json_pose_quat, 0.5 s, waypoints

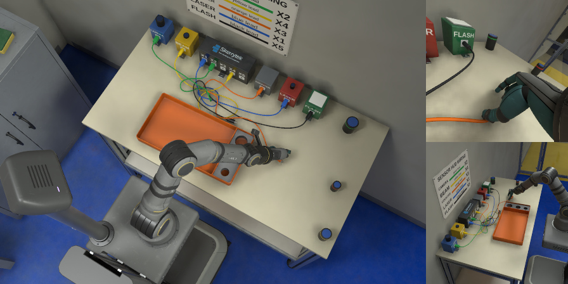R 524 -238 12, 38 14 -91, 35 -94 0, 29, tips 13 11 104, 13 69 105, 6 36 62. Base. Camera -41 -344 1619, 28 20 -94, 50 -87 -3
{"arm": {"position": [0.524, -0.238, 0.012], "rotation": [0.037, -0.962, -0.175, -0.206], "gripper": 0.029, "thumb": [0.013, 0.011, 0.104], "index": [0.013, 0.069, 0.105], "middle": [0.006, 0.036, 0.062]}, "base": [0.000, 0.000, 0.000]}

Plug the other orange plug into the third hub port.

{"arm": {"position": [0.514, -0.242, 0.047], "index": [0.013, 0.069, 0.106]}}
